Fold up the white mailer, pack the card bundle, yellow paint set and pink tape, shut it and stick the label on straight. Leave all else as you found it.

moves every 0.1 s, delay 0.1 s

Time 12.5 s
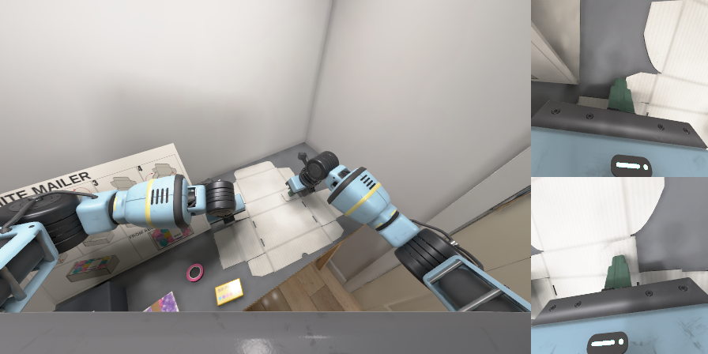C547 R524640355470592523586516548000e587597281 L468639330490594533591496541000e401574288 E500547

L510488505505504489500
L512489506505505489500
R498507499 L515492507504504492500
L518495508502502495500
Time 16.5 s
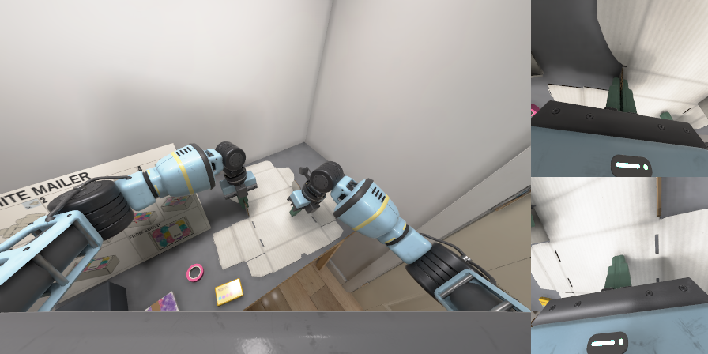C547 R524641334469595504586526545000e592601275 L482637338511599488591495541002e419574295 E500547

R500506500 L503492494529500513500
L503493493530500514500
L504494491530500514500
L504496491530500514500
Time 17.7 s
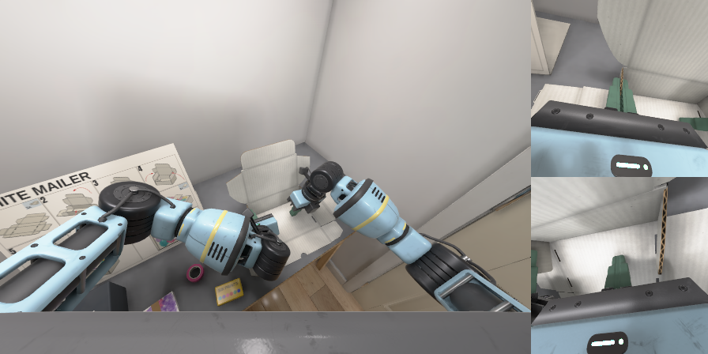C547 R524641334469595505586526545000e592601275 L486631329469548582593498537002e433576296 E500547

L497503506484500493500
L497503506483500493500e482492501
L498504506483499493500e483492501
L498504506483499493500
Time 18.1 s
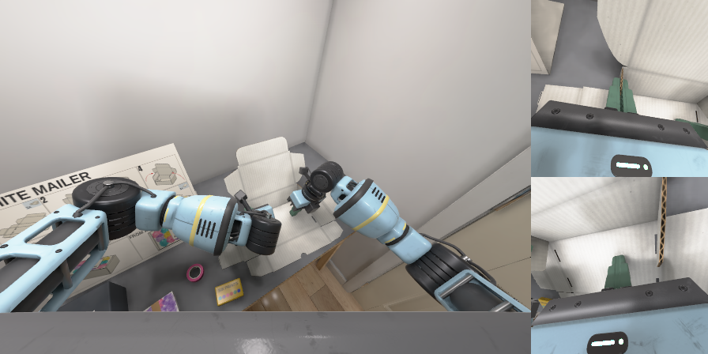C547 R524641334469595505586526545000e592601275 L485631331475569568593497537002e425573296 E500547

L498505505484500492500
R501505499 L498505505484500492500
R502498495502500500500 L498505505483500493500
R504490490504500501500 L498506505483500493500
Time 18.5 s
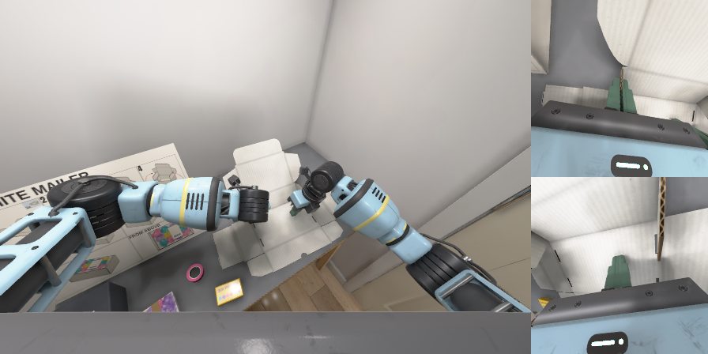C547 R524641334469595505586526545000e593601275 L484631333483584552592496538002e419571296 E500547

R506484488505500502500 L498506505484499492500e492497498
R506482487506500503500 L498506505485499493500
R511488476511500505500 L498504503491500496500
R517493463516500507500e545505453 L499503501
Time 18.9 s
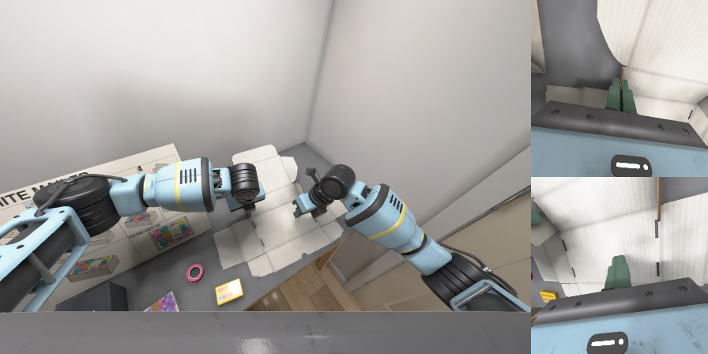C547 R527635327465593514585525547000e599601270 L484633335493596528592495539002e415570295 E500547

R519493455519500508500e550500442 L499502500500500500500
R518494455519500509500 L499502501499500500500
R516498456518500508500 L499503502493500497500
R514505458516500507500 L498503504488500495500
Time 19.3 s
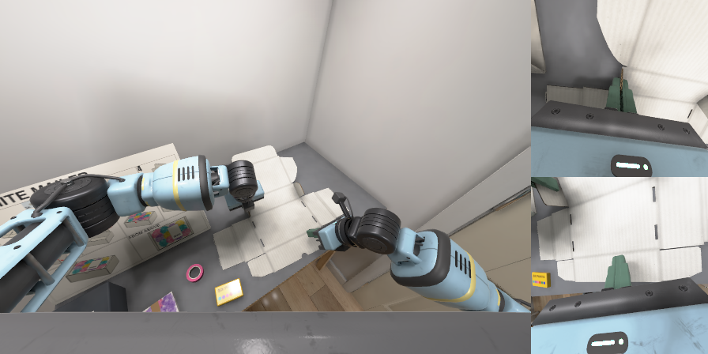C547 R535632308454580538582521553000e619601246 L483633335495597525592495539002e414570295 E500547

R510517465513500506500 L498503504487500494500
R507526473509500504500 L499502503488500495500
R504519485 L499501502493500497500
R502507496501500501500
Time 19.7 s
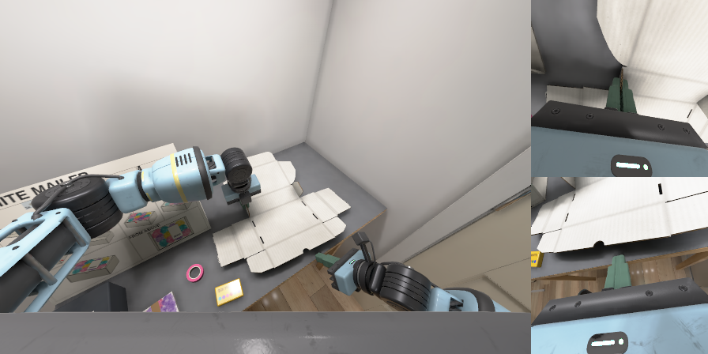C547 R539639293448569551580518557000e630596222 L483634337503600507591495540002e415571294 E500547

R500502500
L500500500
hold
hold
R496501510
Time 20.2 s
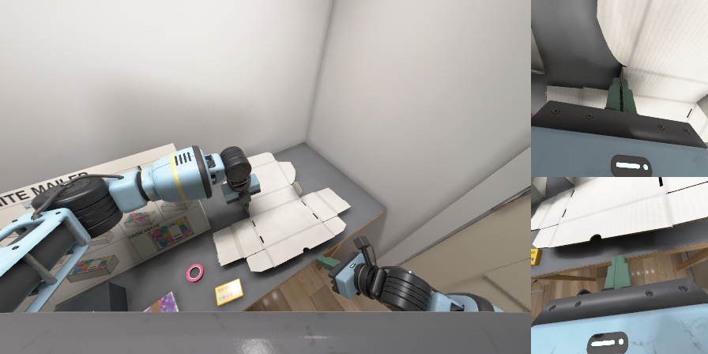C547 R539639293448568551580519557000e630595220 L483634337503600507591494540002e415571294 E500547

R491501520500499500500
R490500523
R491500521
R494500512 L501499499504500502500
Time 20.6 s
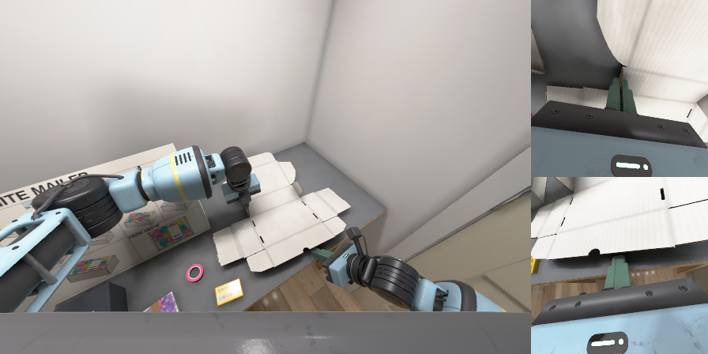C547 R536640300447568551580518558000e627599225 L483634337503600507591494540002e415571294 E500547

R498500504 L501499497510500505500
L502499495513500507500
L502499495513500507526
L501499497509501504500e501496502
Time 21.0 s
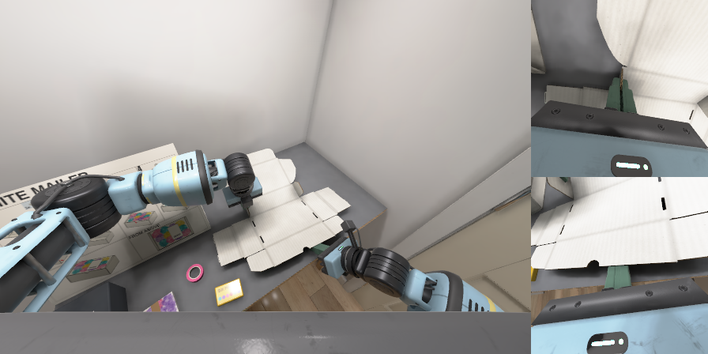C547 R535640303447568551580519558000e625601228 L483633336497598519591495540002e415571294 E500547

L500500499
L500500500500500500500
L501497499499500500487
L505481494
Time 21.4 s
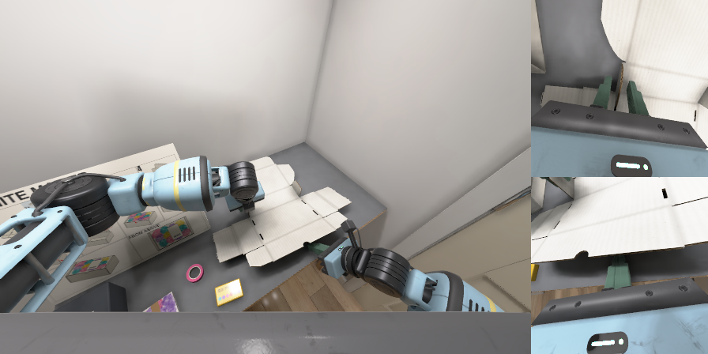C547 R535640303447568551580519558000e625601228 L483633335493596527592495539028e415570295 E500547

L512466488500500498500
L527473487501501492500
L542490488501502487485e512504502
L549502489501502485500e516511500
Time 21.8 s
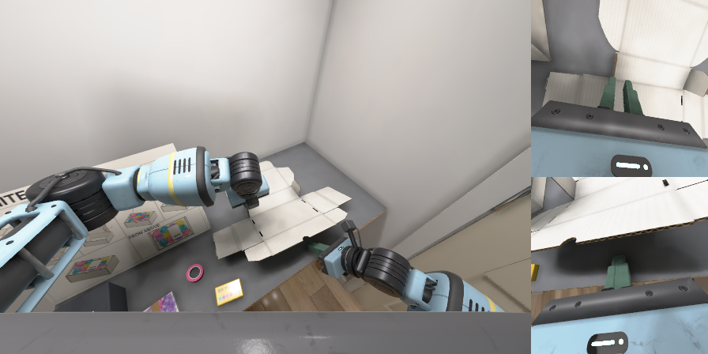C547 R535640303447568551580518558000e625601228 L490623331499596528592490539015e416567296 E500547

R500500500 L547509490501502485500e516517498
L529525494501502491500e511521495
L510538498e506521493
L501534500e502516494
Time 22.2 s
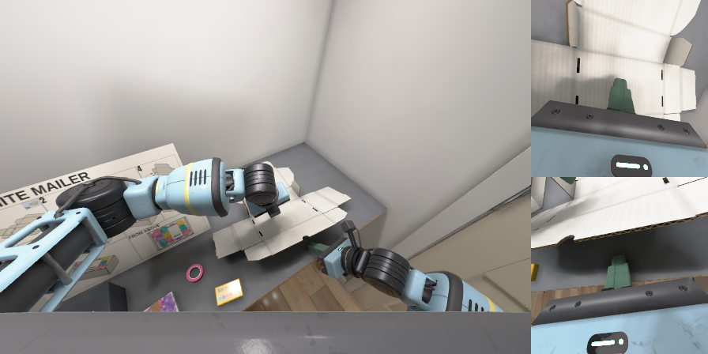C547 R535640303447568551580519558000e625601228 L508628327518594529589472536000e422574295 E500547

L499524500e501511495
L500517500e500508496
L500513500e500506497
L500514500500500500500e501506498
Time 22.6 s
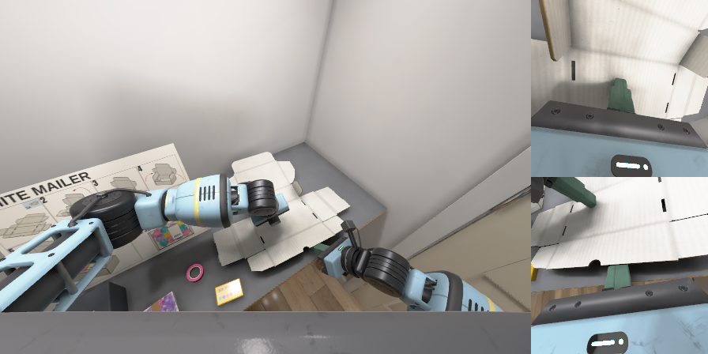C547 R535640304447568551580518558000e625601228 L508639328518594529589472535000e423579293 E500547

L499515500
hold
L499510500
hold
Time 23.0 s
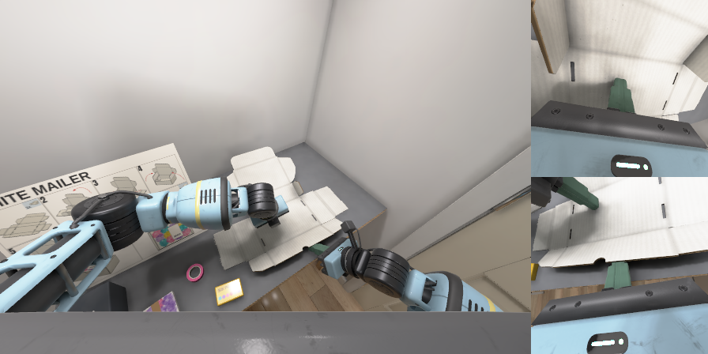C547 R535640303447568551580519558000e625601228 L508641328519594530589471535000e423580293 E500547

hold
R498497502498493505500
R497494502495487510500
R498492503495486512500
R499492503495487511500e516471523
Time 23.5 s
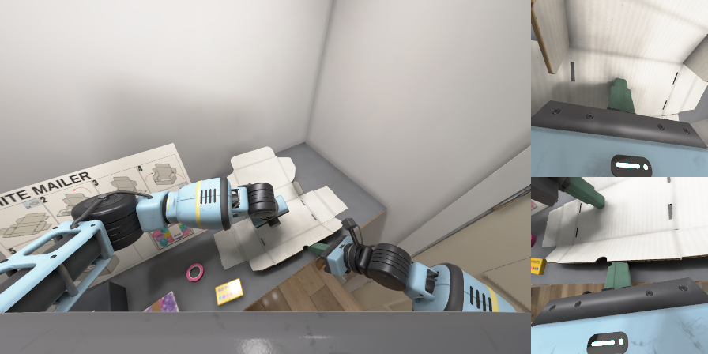C547 R534639303438566543572526564000e628596232 L508641328519594530589471535000e423580293 E500547

R498489507497491508500e510478522
R495485515499496504500
R492486520497499501500
R490490525493500498500
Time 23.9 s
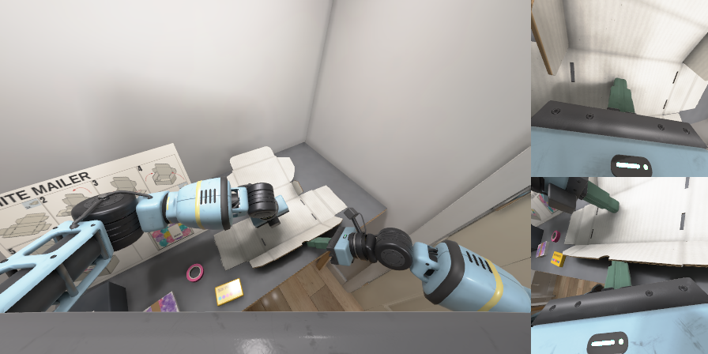C547 R533635306426561530559537571000e632588241 L508640328519593530589470535000e423580293 E500547

R488495526491500496500
R488500525491500495500
R489506523490501495500
R491511521490501496500
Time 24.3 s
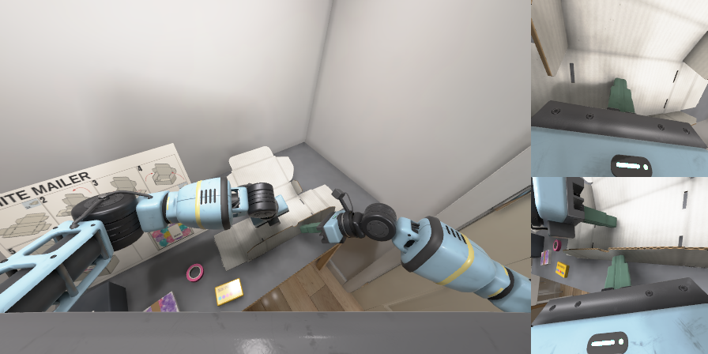C547 R528633315430568522561542567000e625592253 L508640328519593530589470535000e423580293 E500547

R492516518490500496500
R494519514490500495500
R496520510492501496500
hold
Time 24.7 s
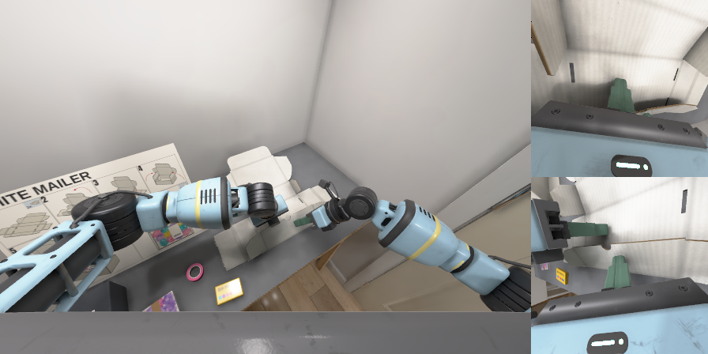C547 R525637322434575511564548561000e616594263 L508641329519593531589471535000e423580294 E500547

R501510502499501498500
R505495493501501499500
R510486481502501499500
R515488471502501500500
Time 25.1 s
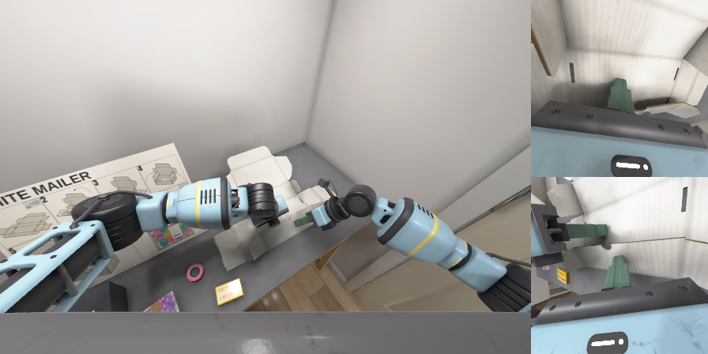C547 R526636320435575510564548559000e618593261 L509640328519593530589470535000e424580293 E500547

R522495470503503494500
R531501476503508484500
R539503490502509481500
R545504507500507484500
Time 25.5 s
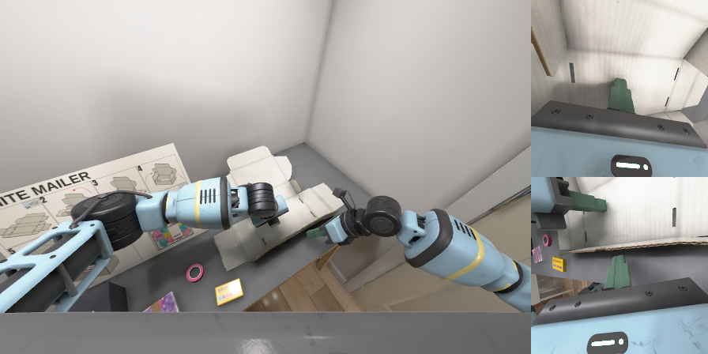C547 R536632308444581517573538557000e628587253 L508640328519593530589471535000e423580293 E500547

R547505518499504488500
R547506523498503490500
R536505518498503493500
R516502509500501497500
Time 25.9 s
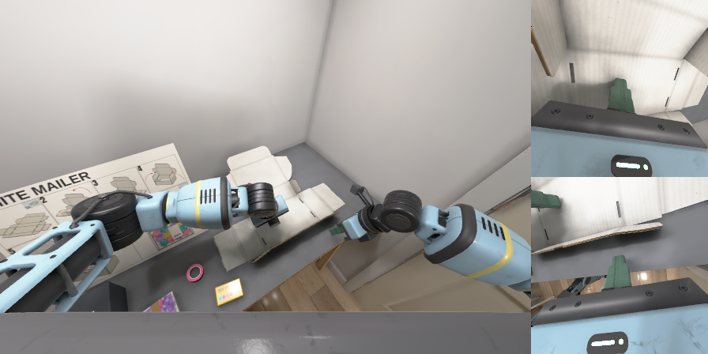C547 R556635314463591521583522551000e633581251 L508640328519593530589471535000e423580293 E500547

R504501502500500499500
hold
hold
R500501516500497500500
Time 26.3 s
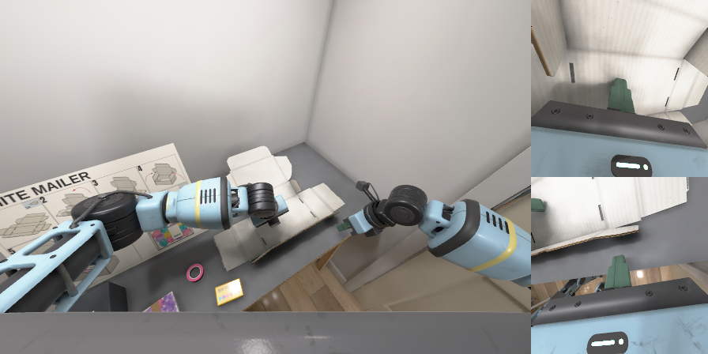C547 R560635317466592521584520550000e633580251 L508640328519593530589471535000e424580293 E500547

R500502532500494500500
R497501533500495500500
R494501526
R489500520
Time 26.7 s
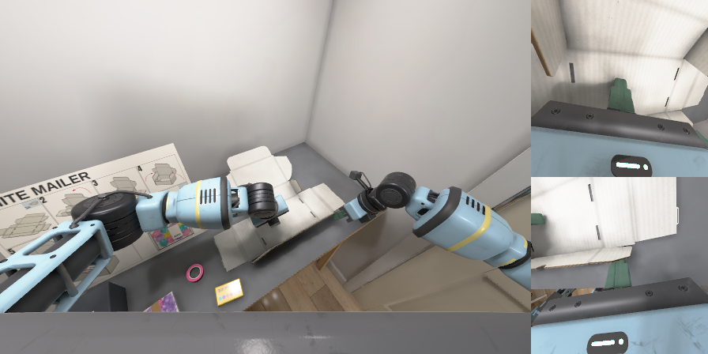C547 R559635328465592518581520555000e629582257 L508640328519593530589471535000e424580293 E500547

R485500516
R480502512499500499500e484504518
R476503508496500498500
R474504502493500497500
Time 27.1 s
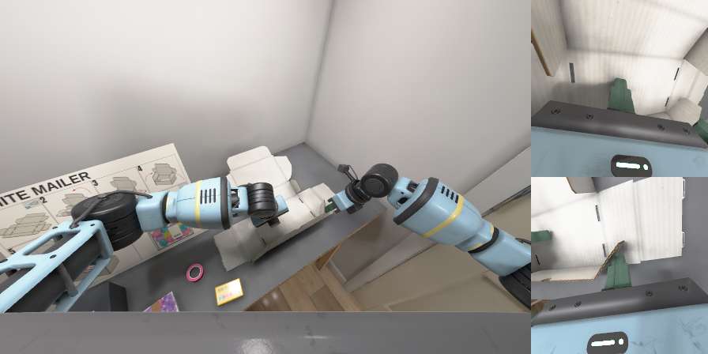C547 R552636334466593517581519555000e622585265 L508641328519593530589471535000e423580293 E500547

R475504498491500495500
R478504494491500495500
R480504490492500496500
R486504485493500496500
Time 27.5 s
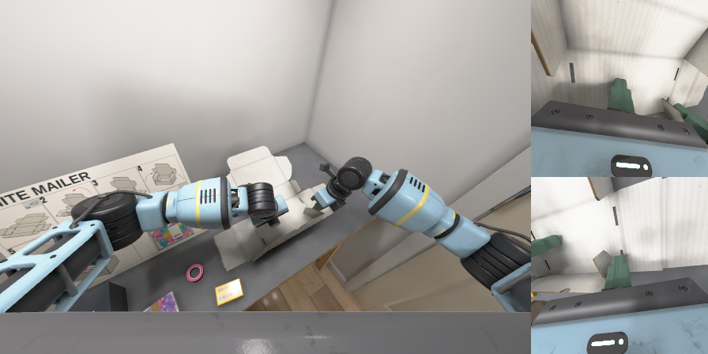C547 R542637332473596505583521552000e612586274 L508641328519593530589471535000e423580293 E500547

R491503483494500497500
R496502483496500498500
R499501486497500499500
R501501493
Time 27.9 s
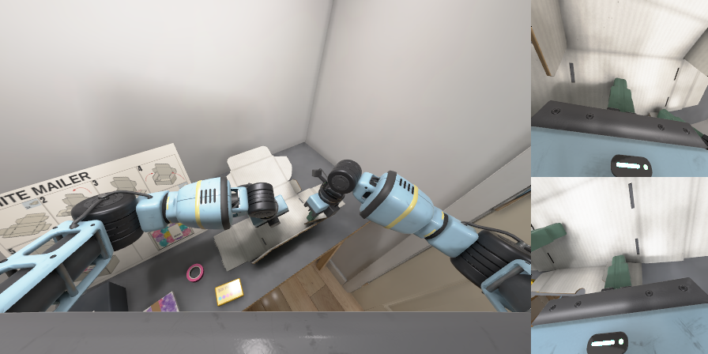C547 R538638325477597498584521551000e609588276 L508641328519593530589471535000e424580293 E500547

R501500501500500500500
R502498514502500501500 L500510497
R503495527504500503500
R503493532505500503500
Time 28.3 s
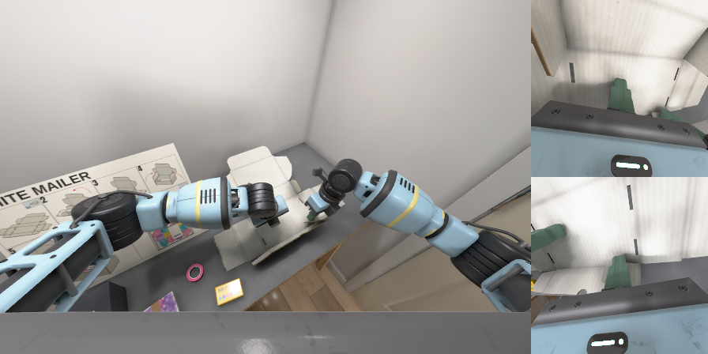C547 R539638327477597498584521551000e609588276 L508641328519593530589471535000e424580293 E500547

R501494531504500503500
R493498529501500504500
R485503525499499505500
R481510512499499503500
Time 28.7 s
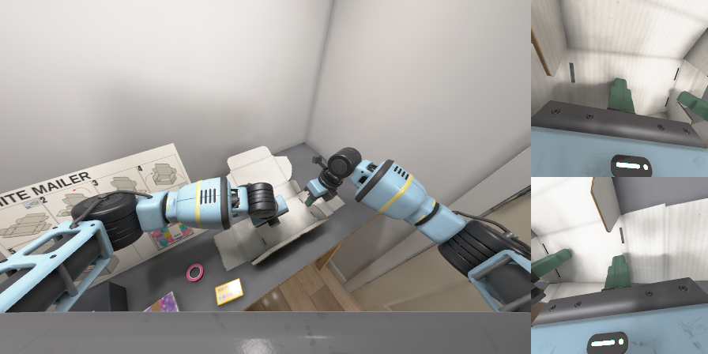C547 R537636341471596502582524552000e604586280 L508641328519593530589471535000e423580293 E500547

R482515498 L500506497
R489518493 L499485498500498500500
R495516497 L498461498502496499500
R498509499 L498445500504495498500e493476508
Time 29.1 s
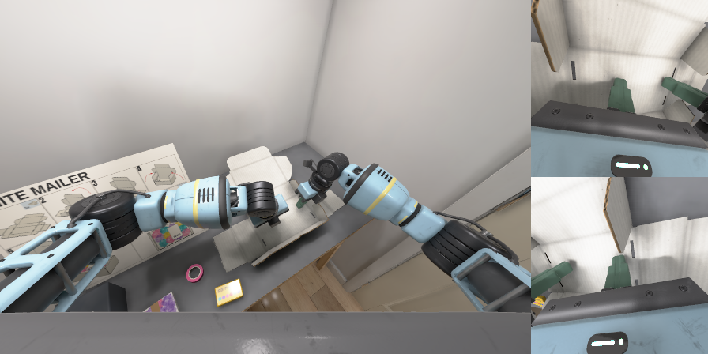C547 R531641341469595501581525552000e598589282 L508638327518594530589471536000e423579293 E500547

L498450494504496499500e496476508
L498468477503497502500e501486505
R499508498 L499487457501497505500e507497503
L500497448501498506500e513504502
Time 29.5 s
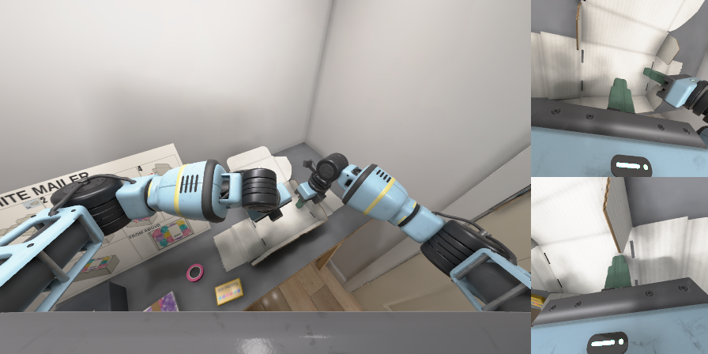C547 R531642342469595502581525553000e598589282 L507618323517591537586468540000e421571296 E500547

Re500500500 L500501447501499506500e518507501
L500503447500499506500e522508500
L499505449500498506500e525510499
L496514454500498506500e523515496
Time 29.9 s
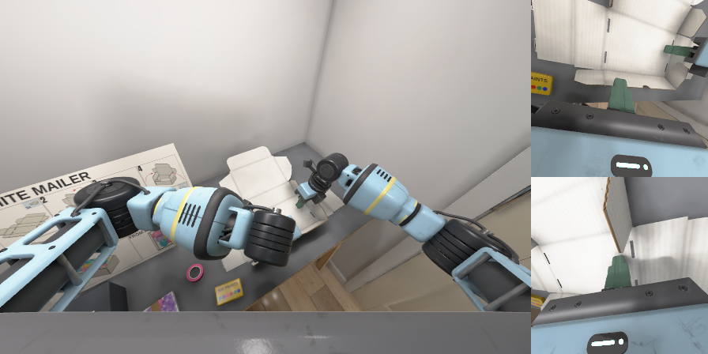C547 R531642342469595502581525553000e598588282 L507617297507592539588476542000e428573297 E500547

L494524463500499505500
L490536482
L488541498500500501500
L491528503e489508495
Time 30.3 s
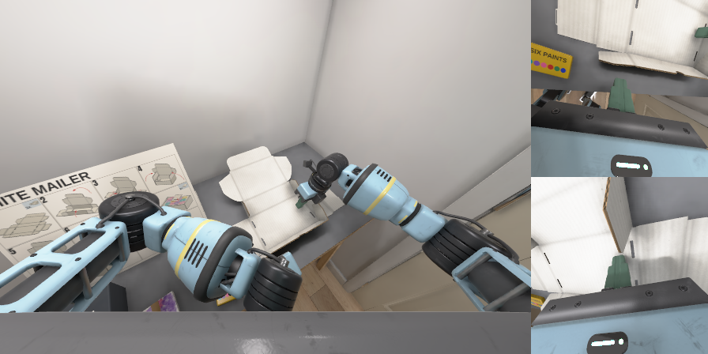C547 R531641342469595502581525553000e598588282 L504627284501592540588480543000e433581294 E500547

hold
L500501501
hold
hold
hold
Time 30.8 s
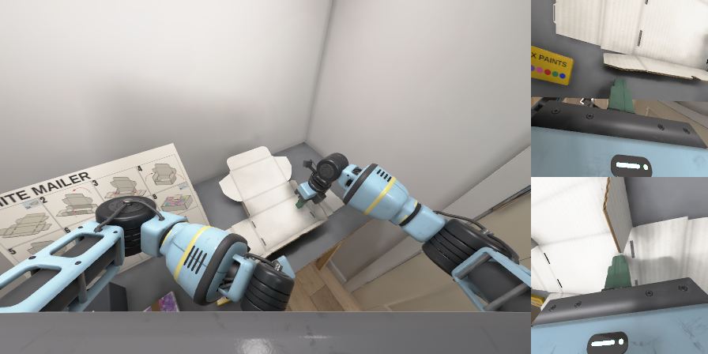C547 R531642342469595502581525553000e598588282 L502634284501592540588481543000e430583293 E500547

L500500502
hold
hold
hold
L492501507
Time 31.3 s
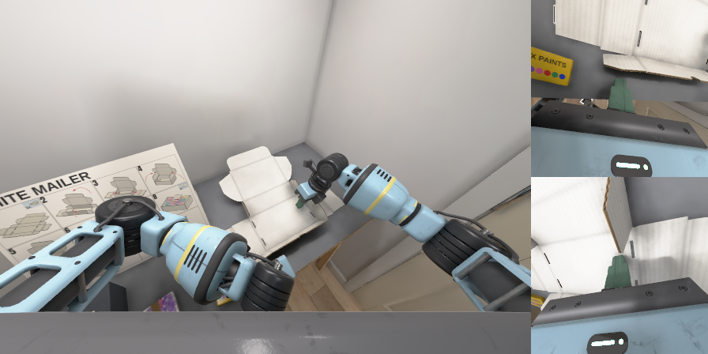C547 R531642342469595502581525553000e598588282 L502634285501592539588481543000e430583293 E500547

L484502513500501500500
L482502517
L484501518
L488500520e483490501
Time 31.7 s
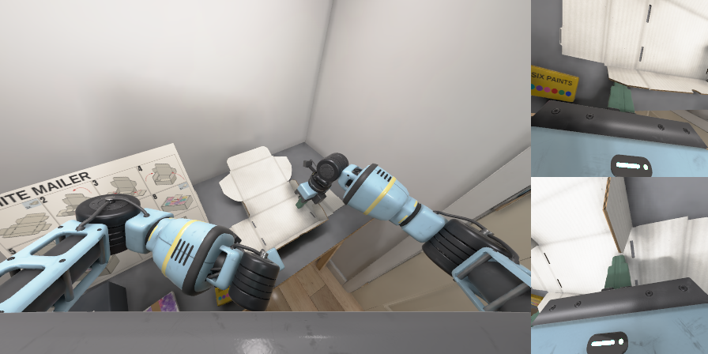C547 R531642342469595502581525553000e598588282 L497635289501592540589481542000e423581292 E500547

L493500523e488489502
L500502525498500499500e494492502
L507503525496500498500e498495502
L511503524494500496500e500497501
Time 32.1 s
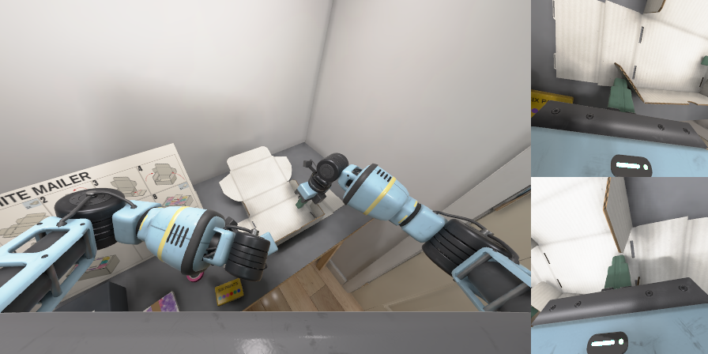C547 R531641342469595502581525553000e598588282 L494635300502593537588481542000e417577293 E500547

L514503521492500495500e502498501
L516504517491500495500
L519504512492500495500
L521503504493500496500
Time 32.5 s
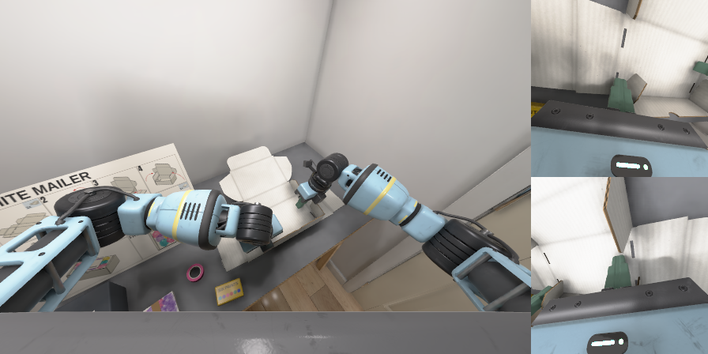C547 R531642342469595502581525552000e598589282 L500636308508596528587480545000e418576294 E500547

L521503499494500496500
L517502496496500497500
L512501495497500498500
L507500496
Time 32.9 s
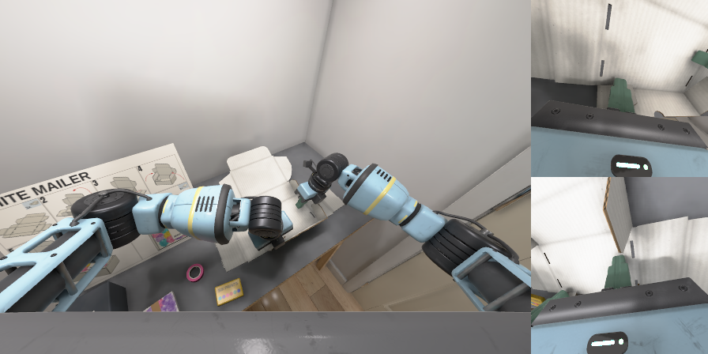C547 R531642342469595502581525552000e598588282 L509637307513597518586479547000e424579294 E500547

L500500499500500500500
L487498505503500502500e491494501
L476495511505500503500e482489501
L475489512505500502500
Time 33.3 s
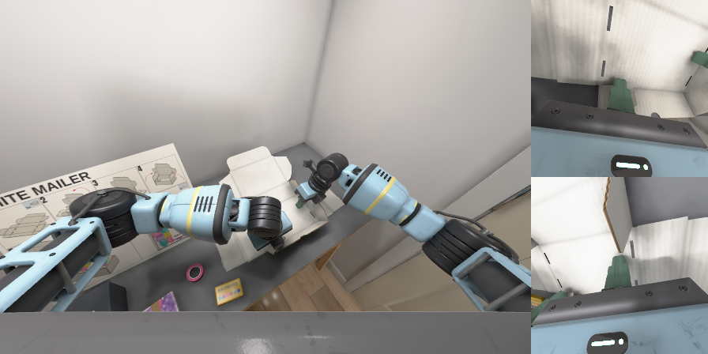C547 R531642342469595502581525553000e598589282 L506636308512597521586480546000e423578294 E500547

L478482510504500502500
L488468503
L497459494500499503500e502478509
L501472485501497514500e528479514
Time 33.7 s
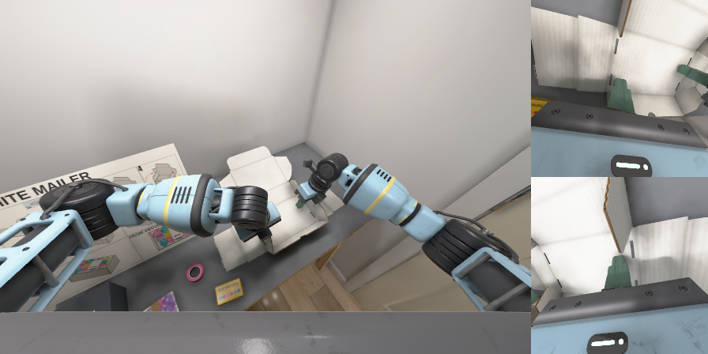C547 R531642342469595502581525553000e598588282 L499625310510596525587479545000e416572295 E500547

L502491480502495524500e551480515
L505503480501496518500e544484510
L508509483e525495504
L504514490e511505500
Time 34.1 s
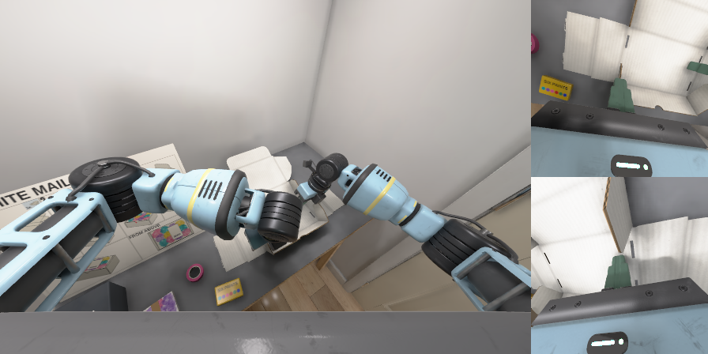C547 R530642342469595502581525553000e598589282 L499621303486595527587499549000e431564300 E500547

L501514498500500500500
L497509508
L492508514
L490509517
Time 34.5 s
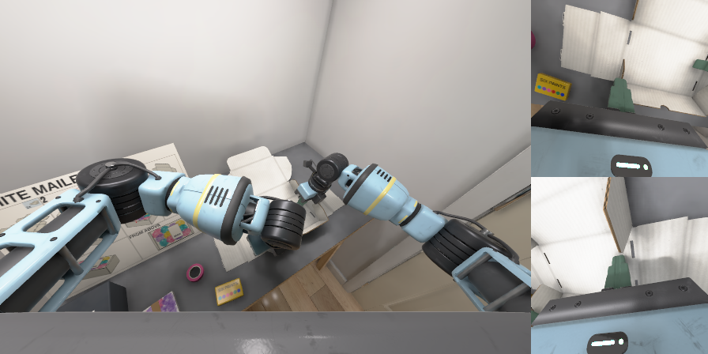C547 R531641342469595502581525553000e598589283 L500624303485595528587500550000e433564300 E500547

R498504498498500499510 L490510516
R497484496495501494500 L494509509
R498462495492501489529
R502455503490500484500
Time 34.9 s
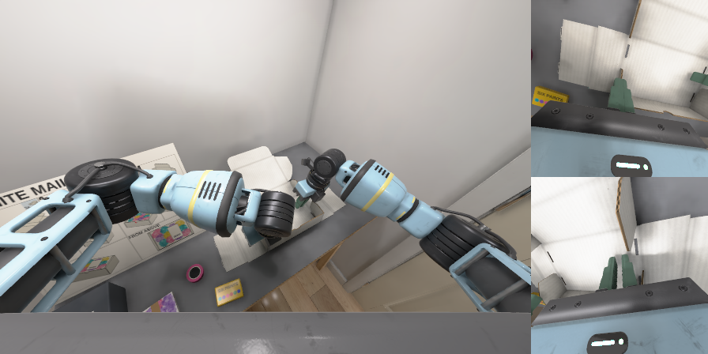C547 R530636340475597498583522551017e597587284 L497626307484595528587500550000e429564299 E500547

R505464511488499480500
R507477518488499480500
R509488522489499481500
R508495517492499486500
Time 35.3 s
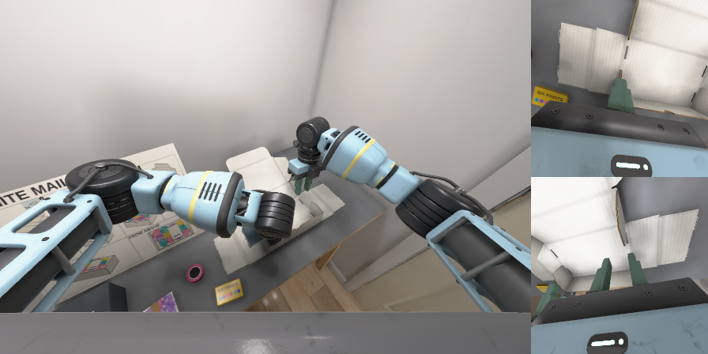C547 R532623345500599484587508549030e583574296 L497626307485595527587500550000e429564299 E500547

hold
R502500502
hold
hold
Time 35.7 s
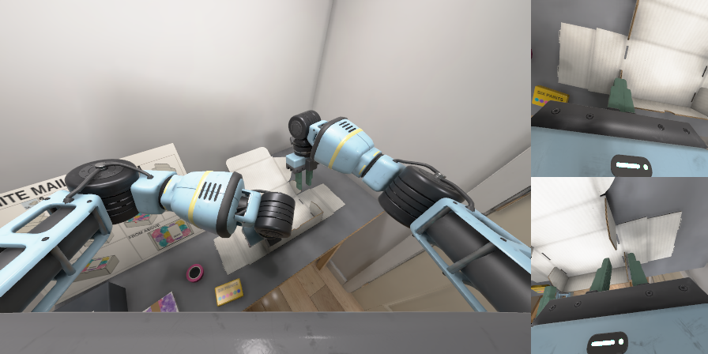C547 R534621349512597477587501549030e572568299 L497626307485595527587500550000e429564299 E500547

hold
hold
R499502500
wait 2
R500501500
hold
R500503501
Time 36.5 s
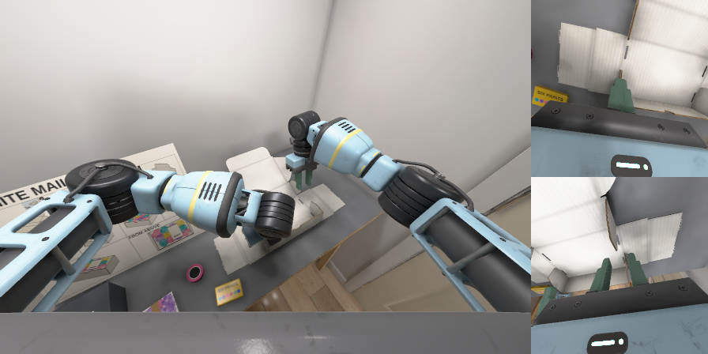C547 R534622350512597477587500549030e572568299 L497626307485595527587500550000e429564299 E500547

R496515507500499499500 L502502498500499500500
R492527513 L504502495500498500500
R491529513499499500500
R493524512
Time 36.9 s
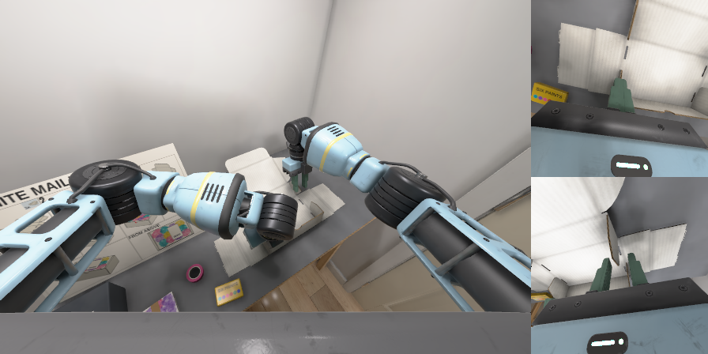C547 R532629353513596477586500550030e566569300 L498626306484595527586500551000e430565299 E500547

R495519509500499500470
R497510505
R499503502 L500502499499500500500
R500500501501500500500
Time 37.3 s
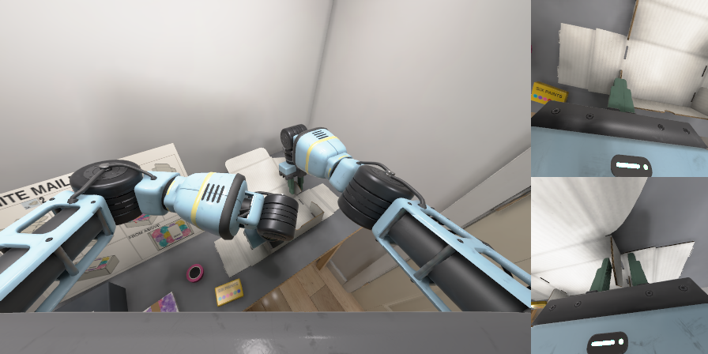C547 R530636356514596476586500551030e551567299 L498626306484595527586500551000e431565299 E500547

R501501500
hold
hold
hold
